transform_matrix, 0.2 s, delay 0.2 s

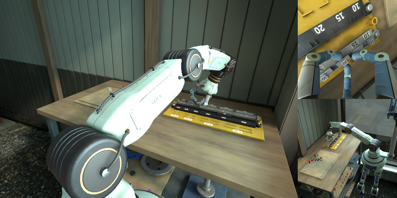R -113 -683 32, 38 -2 -92, 46 -87 20, 27, tips 0 -22 133, 18 10 133, -19 11 133. Base. Camera -267 171 414, 43 -81 -40, -88 -47 0
matrix: 0.803 0.458 0.381 -0.113 0.501 -0.865 -0.017 -0.683 0.322 0.205 -0.924 0.032; gripper: 0.027; thumb: 0.000 -0.022 0.133; index: 0.018 0.010 0.133; middle: -0.019 0.011 0.133
base: 0.000 0.000 0.000

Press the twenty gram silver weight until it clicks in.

matrix: 0.854 0.489 0.177 -0.119 0.497 -0.868 -0.005 -0.683 0.151 0.092 -0.984 0.045; gripper: 0.021; thumb: 0.000 -0.016 0.133; index: 0.015 0.009 0.133; middle: -0.014 0.008 0.132
